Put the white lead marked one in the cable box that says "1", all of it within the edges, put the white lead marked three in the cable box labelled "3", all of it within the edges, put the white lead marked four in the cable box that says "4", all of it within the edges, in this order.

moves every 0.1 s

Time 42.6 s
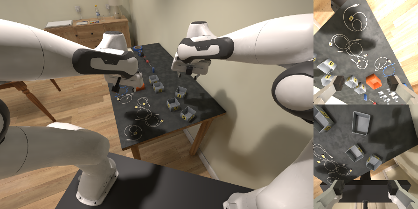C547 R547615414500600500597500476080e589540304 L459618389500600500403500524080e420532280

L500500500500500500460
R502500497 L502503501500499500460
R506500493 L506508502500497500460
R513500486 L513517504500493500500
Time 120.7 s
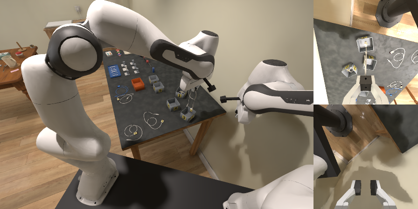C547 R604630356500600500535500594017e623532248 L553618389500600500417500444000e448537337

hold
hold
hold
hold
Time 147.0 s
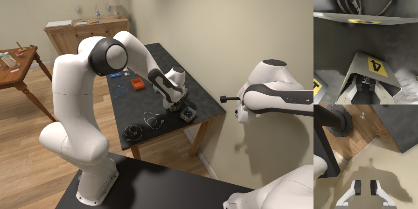C547 R604630356500600500535500594017e623532248 L531672410500600500431500428013e454551357

L500475500500515500500
L500464500500521500500e485485489
L500458501500524500500
L500459501500525500500
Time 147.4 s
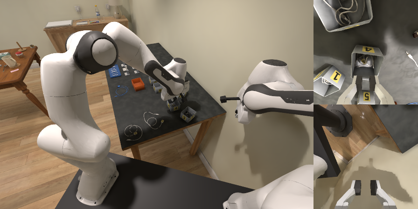C547 R604630356500600500535500594017e623532248 L531656410500600500411500455013e449545352

L500469500500519500500
L500480500500511500500
L500492500499505500500
L500497501
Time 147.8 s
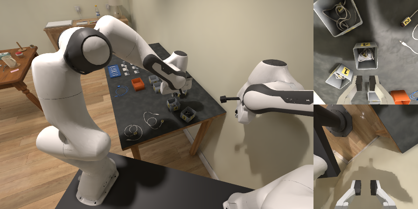C547 R604630356500600500535500594017e623532248 L531648410500600500405500470013e446542348

hold
hold
R500500500500500500540 L495497498500501500540
R500500500500500500540 L489493497500502500540
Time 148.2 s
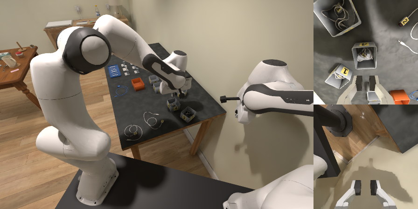C547 R604630356500600500535500594017e623532248 L530647410500600500404500471013e446541347

R500500500500500500540 L479485494500504500540
R500500500500500500540 L470480492500506500540
R500499499500500500540 L461473489500508500540
R500500500500500500525 L455469488500509501540
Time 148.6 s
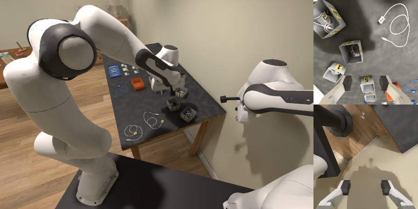C547 R604630356500600500535500594057e623532247 L516637406501600501402501481053e441533333

R500500500 L453467487499509501529
L453469487499509501500
L458472488499508500500
L466476490499506500500
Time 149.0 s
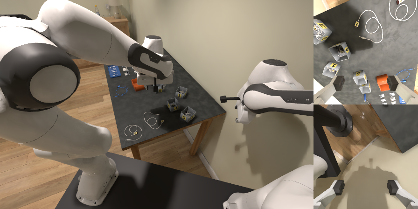C547 R604630356500600500535500594080e623532248 L497625401501600500400501494080e440529307

L476483494499504501500
L486490496500503501500
L493496498
hold
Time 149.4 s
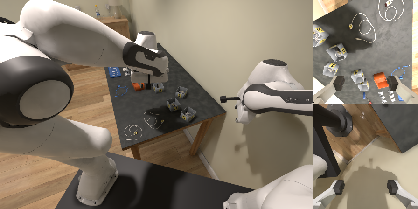C547 R604630356500600500535500594080e623532248 L491621399501600500400501498080e440529298

hold
hold
hold
hold
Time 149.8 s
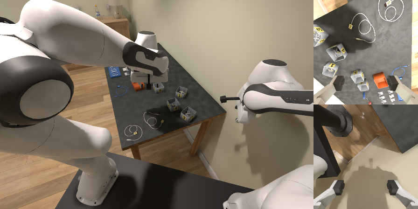C547 R604630356500600500535500594080e623532248 L491621399500600500400500498080e440529298

hold
hold
hold
hold
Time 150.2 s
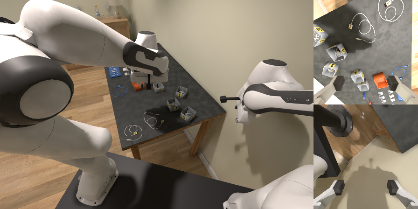C547 R604630356500600500535500594080e623532248 L491621399500600500400500498080e440529298

done
